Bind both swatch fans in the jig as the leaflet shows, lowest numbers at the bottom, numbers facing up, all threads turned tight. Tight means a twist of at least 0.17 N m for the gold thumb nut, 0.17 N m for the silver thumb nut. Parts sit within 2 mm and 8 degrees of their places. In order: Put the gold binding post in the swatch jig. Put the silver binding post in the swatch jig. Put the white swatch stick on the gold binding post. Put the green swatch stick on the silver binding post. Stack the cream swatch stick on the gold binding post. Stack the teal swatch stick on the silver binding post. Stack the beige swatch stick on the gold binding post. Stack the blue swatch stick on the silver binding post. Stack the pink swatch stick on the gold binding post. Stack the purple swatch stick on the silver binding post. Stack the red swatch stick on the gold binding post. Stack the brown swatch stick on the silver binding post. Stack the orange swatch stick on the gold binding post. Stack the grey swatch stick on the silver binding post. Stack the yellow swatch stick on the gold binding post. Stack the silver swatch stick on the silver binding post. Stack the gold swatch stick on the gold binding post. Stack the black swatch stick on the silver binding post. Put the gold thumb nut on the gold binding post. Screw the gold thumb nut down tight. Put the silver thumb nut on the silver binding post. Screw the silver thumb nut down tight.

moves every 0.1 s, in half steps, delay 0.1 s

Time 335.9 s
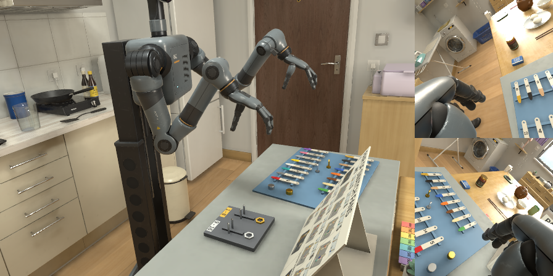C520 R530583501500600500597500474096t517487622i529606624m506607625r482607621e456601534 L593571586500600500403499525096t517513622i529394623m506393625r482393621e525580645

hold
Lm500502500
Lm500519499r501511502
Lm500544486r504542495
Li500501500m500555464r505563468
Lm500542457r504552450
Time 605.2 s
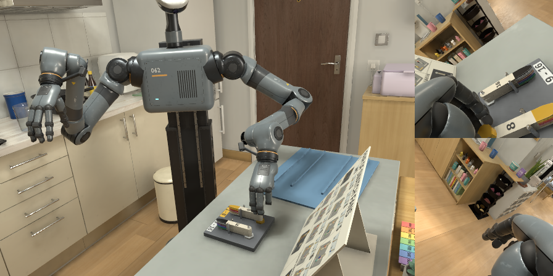C520 R383566478500600500490500401096t517487622i529606623m506607625r482607621e365591551 L529633457501600499540500592015t517470623i525438624m506438624r487459557e585578556

L502502501502566501500r500499499
L504502499502560501500
L504500499501536503500
L502500501501514503500t501483495i499509497m500508497
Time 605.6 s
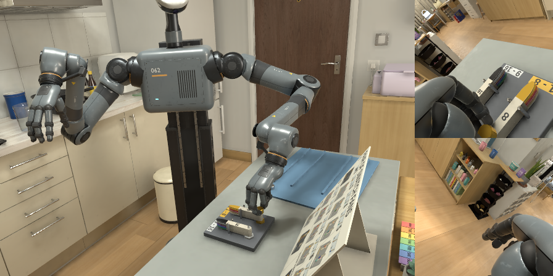C520 R383566478500600500490500401096t517487622i529606623m506607625r482607621e365591551 L529633457501600500577500564015t517470623i525439624m506438624r486457556e589566549

L499500502500502500500t501482494i499510497m500509496
hold
hold
L502500501t501487496i499507498m500507498
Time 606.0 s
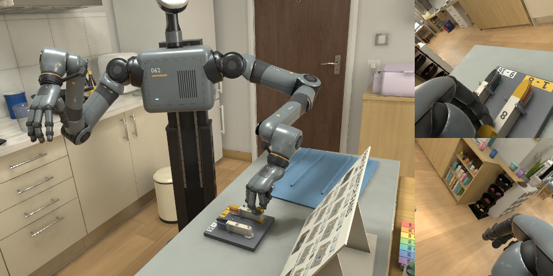C520 R383566478500600500490500401096t517487622i529606623m506607625r482607621e365591551 L529633457500600499581500559015t517470623i525439624m506438624r486457556e589565548

L504500501502494501500t500495499i500502499m500502499
L503500503502462501500t500501500i500499500m500499500e495532530
L501498504500426500500t500501500i500499500m500499500e486560552
L499498504500408500500t500502500i500498500m500499500
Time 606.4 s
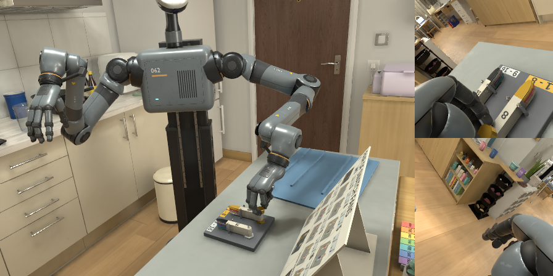C520 R383566477500600500490500401096t517487622i529606623m506607625r482607621e365591551 L530633457500600500574500567017t517471623i525438624m506437624r486457556e589568550

L496498501498404499500t500502500i500497500m500498500
L495500496498400499500t500505500i501493500m500494500r500501502
L495500496498400499500t500505500m500494500r500501505
L495498496499400497500t500503500r500502507
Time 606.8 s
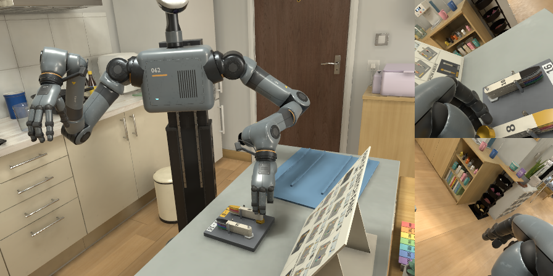C520 R383566478500600500490500401096t517487622i529606623m506607625r482607621e365591551 L529633458499600501512499599023t517474623i525434624m506433625r486458556e580585559

L495498496499400497500m500499500r500502506
L495498494500400500500r500501505
L497498495500400500500r500500504
L497498495501402498500e408534439
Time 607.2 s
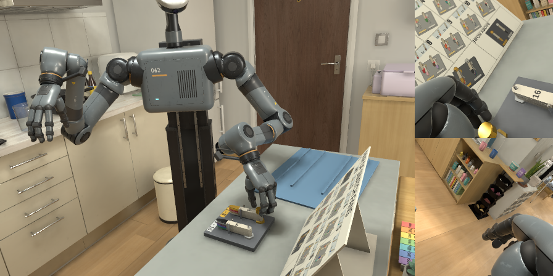C520 R383566478500600500490500401096t517487622i529606623m506607625r482607621e365591551 L529633457499600500442499582030t517477623i526430625m506430625r487460564e562601553

L499498496501406498500
L499498497501438498500
hold
L502498501501496498500
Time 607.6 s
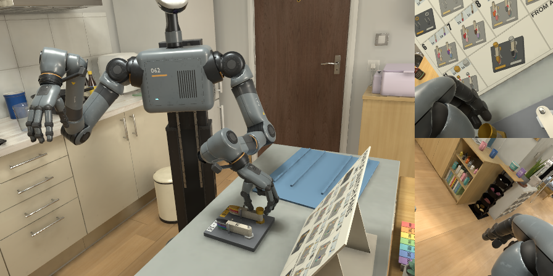C520 R383566477500600500490500401096t517487622i529606623m506607625r482607621e365591551 L529632456499600500406499533030t517477623i526430625m506430625r487460567e545606543

hold
L500500500
hold
hold
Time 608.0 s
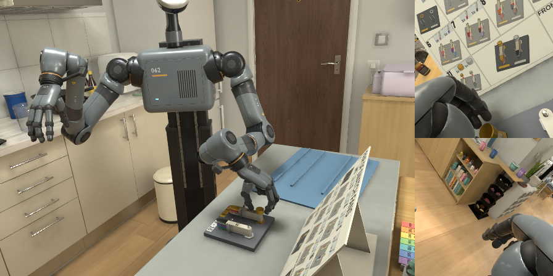C520 R383566478500600500490500401096t517487622i529606623m506607625r482607621e365591551 L529632457500600500405500531030t517477623i526430625m506430625r487460567e545606542

L498500499
hold
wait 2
L501500498t500496501i500505500m500505500
L501500496
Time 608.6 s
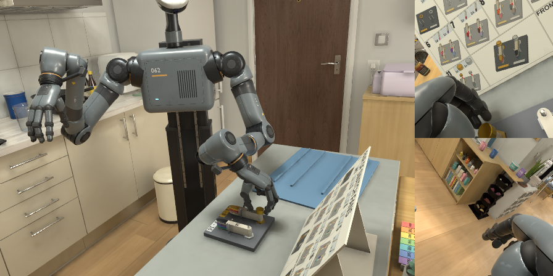C520 R383566478500600500490500401096t517487622i529606623m506607625r482607621e365591551 L529632456500600500405500531030t517477623i526430625m506430625r487460567e544606542

Lt500496500m500505500
Lt500495500i500505500m500505500
Lt500496499i500501500m500502499
L499500502500504500500t502484496i499507498m500507497r500500498
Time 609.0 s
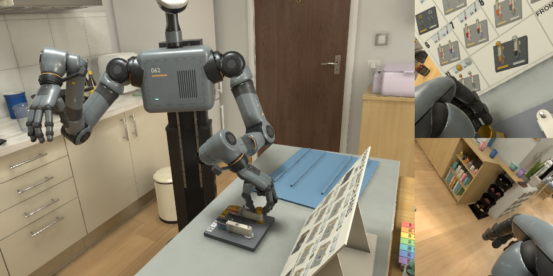C520 R383566478500600500490500401096t517487622i529606623m506607625r482607621e365591551 L529632456500600500405500531019t517472624i525436625m506436625r487460567e544606542

L499502502500526500500t503474490i499511496m500512494r500500497
L501500503500552500500t503473489i499513495m500513494
L501500503500564500500t503474489i499514495m500515494r500500497e566482538
L501500503500566500500t502479492i499512496m500513495r500500497
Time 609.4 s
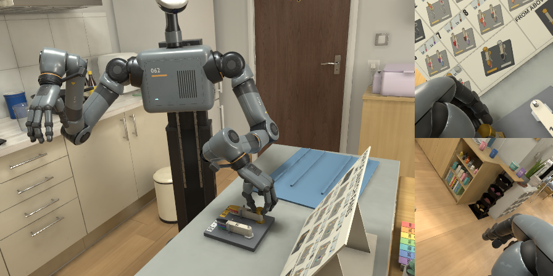C520 R383566477500600500490500401096t517487622i529606623m506607625r482607621e365591551 L529633456500600500413500549014t517467623i525437624m506436624r487460564e549606545

L501500503500564500500t502477491i499513495m500514494
L499500502500564500500i499513496r500500497
L499500502499566502500t501479492i499512496m500512495e563466534
L501500503499566502500t501480493i499511497r500499497
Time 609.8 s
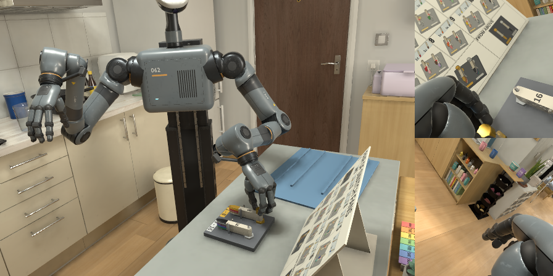C520 R383566478500600500490500401096t517487622i529606623m506607625r482607621e366591551 L528633457501600501451500587014t517468623i525437624m506437624r487459560e563600553

L503500503500566500500t501482494i499510497m500511496
L501500503500566500500t501483494r500499498
L502500501499566502500t501484495i499509497m500510496r500499498
L502500501499564502500t501485495i499508497m500509496e552440502
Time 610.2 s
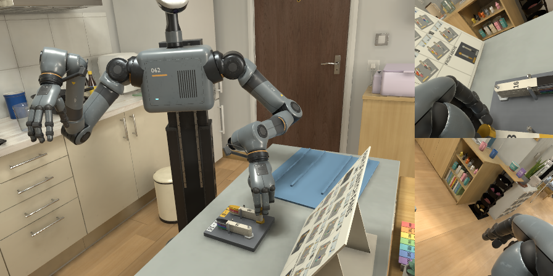C520 R383566478500600500490500401096t517487622i529606623m506607625r482607621e366591551 L529633457501600500498500600014t517468623i525437624m506437625r487458558e575592558

L502500501499566502500r500499499
L502500501500566500500t501486496i499507498
L502500501500566500500t501484495i499508498
L500500500500566500500t501482494i499509498m500510496
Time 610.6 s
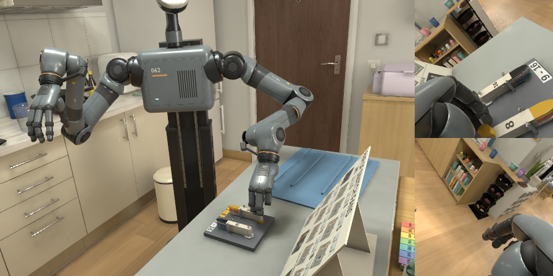C520 R383566478500600500490500401096t517487622i529606623m506607625r482607621e366591551 L529633457501600500545500589015t517469623i525438624m506437624r486457556e585578556

L503500499501566503500i499509497
L503500499501560503500
L503500499500538500500t501483494i499508497m500509496
hold
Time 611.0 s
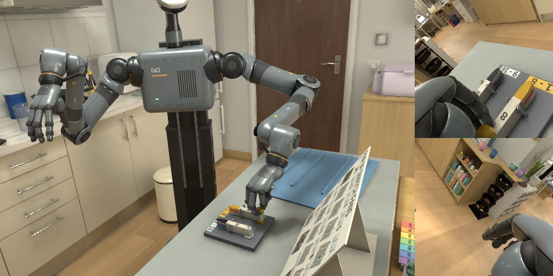C520 R383566478500600500490500401096t517487622i529606623m506607625r482607621e365591551 L529633457500600500579500561014t517469623i525438624m506437624r486457556e589567549

Lt500486496i500506498m500507497
Lt500489497i500505499
Lt500488496
hold
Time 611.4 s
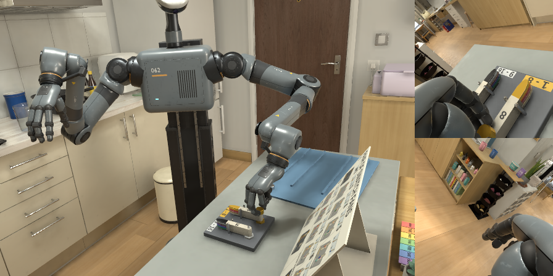C520 R383566478500600500490500401096t517487622i529606623m506607625r482607621e365591551 L529633457501600500581500559015t516469623i525438624m506437624r486457556e589566547

Lt500494499i500503499m500504499
L502500501t500500501i500500499m500501500
L502500501500480500500t500501500i500499500m500499500e495526522
L501500503500442500500t500501500i500498500m500498500e488552544
L499498504499414502500t500501499i500497500m500497499
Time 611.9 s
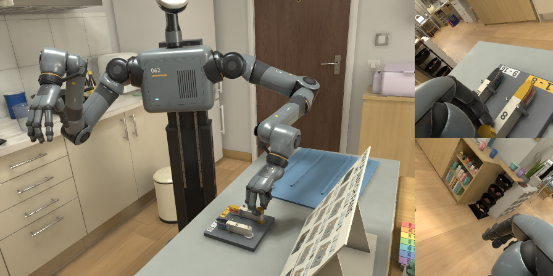C520 R383566477500600500490500401096t517487622i529606623m506607625r482607621e365591551 L530633457501600500574499567018t516471624i525437624m506435625r486457556e588568549

L497498503499404502500t500502500i500497500m500497500
L496498501498402499500t500505500i500495500m500495500r500501504
L495498496498400499500r500501505
L495500496498400499500i500497500m500498500r500501505
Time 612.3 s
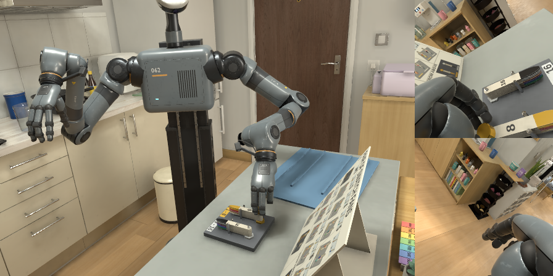C520 R383566478500600500490500401096t517487622i529606623m506607625r482607621e365591551 L529633458500600501522499598024t516473623i525433624m506432624r486458557e581584558

L495500496500400500500t500502500r500501505
L497498497501400498500r500501505
L497498497501400498500r500501504
L495500494501402498500
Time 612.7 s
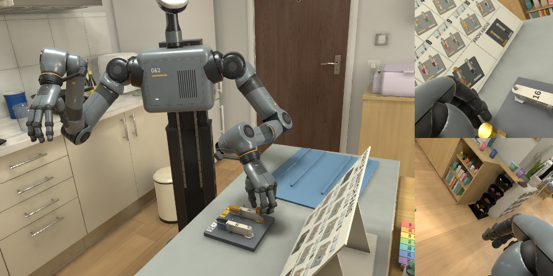C520 R383566478500600500490500401096t517487622i529606623m506607625r482607621e365591551 L529632457499600500442499582030t516476623i526430624m506429625r487459565e564600555

L497500495501402498500r500500501
L497498497501420498500r500500501
L498498499501458498500
L500500500501488498500
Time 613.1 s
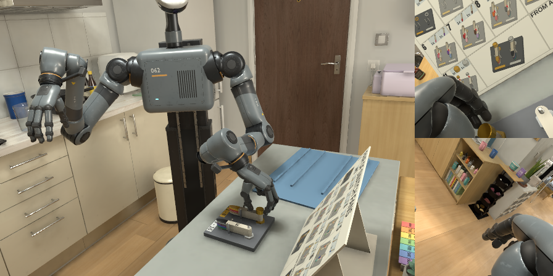C520 R383566477500600500490500401096t517487622i529606623m506607625r482607621e365591551 L528632456499600500405499533030t516477623i526430624m506429625r487460566e544607544

Le506496495
hold
L500498500
Lt501496500i500503500m500505500
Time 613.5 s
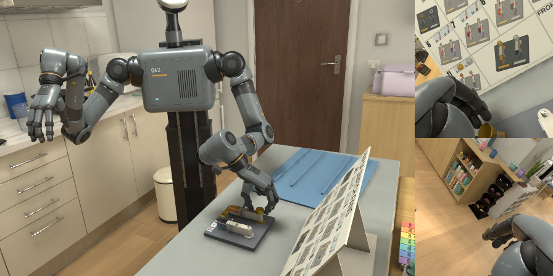C520 R383566478500600500490500401096t517487622i529606623m506607625r482607621e365591551 L529632456500600500405500531030t516477623i526430624m506429625r487460567e544606542

L501498498
Lt500496500i500503500m500505500
L503500499t500497500i500503500m500505500
Lt500497500i500503500
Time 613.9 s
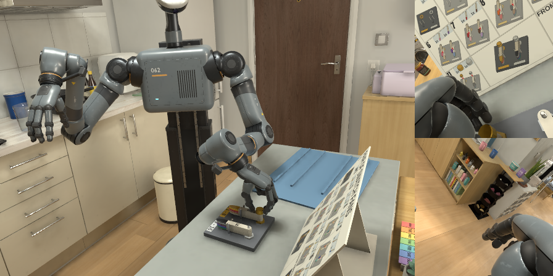C520 R383566478500600500490500401096t517487622i529606623m506607625r482607621e365591551 L529632456500600500405500531023t517473623i525433624m506434625r487460567e544606542

L500502500t500497500i500503500
L499502502500512500500i500500501m500502499
L499502502500538500500t501488497i500504499m500507497r500500498
L499502502500558500500t502481494i499508498m500510496r500500497
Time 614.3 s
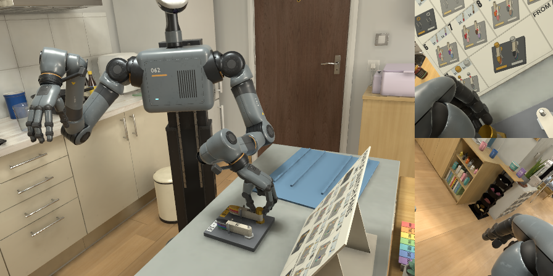C520 R383566478500600500490500401096t517487622i529606623m506607625r482607621e365591551 L529632456500600500406500534018t517471624i525436624m506436625r487460567e545606543

L499500502500564500500i499508497m500510496
L501500503500566500500t501482493i499508497m500511495r500500497e566478538
L501500503500566500500t501481493i499509497r500500497
L499500502499564502500t501479492i499510497m500512495
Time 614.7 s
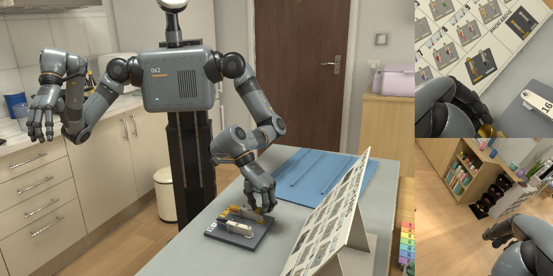C520 R383566478500600500490500401096t517487622i529606623m506607625r482607621e366591551 L529633456501600500431500572014t518468623i525437624m506437624r487460564e557603550

L499500502499564502500t502476491i499511496m500514494r500500497
L501500503499566502500e561458528
L499500502500566500500t502477491m500513494r500500497
L499500502500566500500t502478492i499510497r500499497
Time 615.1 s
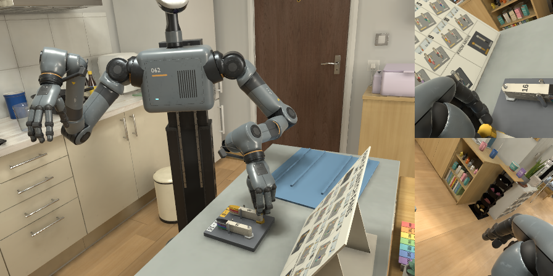C520 R383566478500600500490500401096t517487622i529606623m506607625r482607621e366591551 L529633457500600500473500596014t517468623i525437624m506437624r487460560e569596557

L499500502499564502500t501480492i499509497
L500500500499564502500t501480493m500512495
L502502501500564500500t501481493i499508497r500499499
L502500501500566500500m500511495
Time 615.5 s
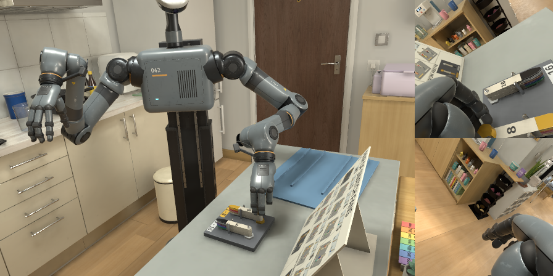C520 R383566478500600500490500401096t517487622i529606623m506607625r482607621e366591551 L529633457501600500527500596014t517468623i525437624m506437624r487459557e580585558

L502500501499566502500t501482493r500499499
L502500501499564502500t501481493m500512495
L502500501502564501500t501480493i499509498
L502500501502552501500t502477491i499510497m500513494
